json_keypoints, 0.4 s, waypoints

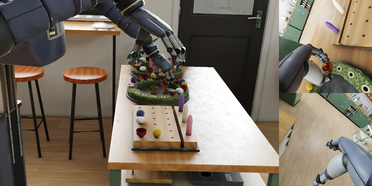R 500 -268 411, 0 0 -100, 100 0 0, 96, tips 15 -12 123, 21 106 124, 4 106 125, -13 107 122, -28 104 102. L 455 469 115, 11 18 -98, -86 50 0, 32, tips 15 -22 124, 24 -69 125, 7 -69 125, -10 -42 56, -22 -42 51. Base. Camera 603 -1109 640, -15 93 -34, 98 18 3
{"right": {"points": [500.1, -268.2, 530.5, 442.1, -268.1, 410.5, 558.1, -268.1, 410.5], "thumb": [15.0, -12.1, 123.1], "index": [21.1, 105.7, 124.2], "middle": [4.0, 106.3, 125.3], "ring": [-12.5, 106.7, 121.6], "little": [-28.1, 104.4, 102.2]}, "left": {"points": [441.9, 446.9, 231.8, 432.4, 481.8, 114.5, 477.1, 455.6, 114.6], "thumb": [15.1, -22.3, 124.1], "index": [23.7, -69.1, 125.4], "middle": [6.6, -69.1, 125.3], "ring": [-10.2, -41.8, 56.0], "little": [-21.7, -41.8, 50.8]}, "base": [0.0, 0.0, 0.000]}

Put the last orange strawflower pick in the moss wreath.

{"right": {"points": [500.3, -267.8, 530.5, 442.3, -267.8, 410.5, 558.3, -267.8, 410.5], "thumb": [14.9, -12.0, 123.1]}, "left": {"points": [442.6, 446.6, 203.0, 439.3, 477.7, 85.7, 471.4, 458.9, 85.7], "thumb": [16.0, -31.4, 122.3], "index": [23.3, -64.4, 124.4], "middle": [6.5, -65.0, 124.1], "ring": [-10.0, -41.7, 56.6], "little": [-21.3, -41.8, 50.7]}, "base": [-0.1, 0.0, 0.000]}
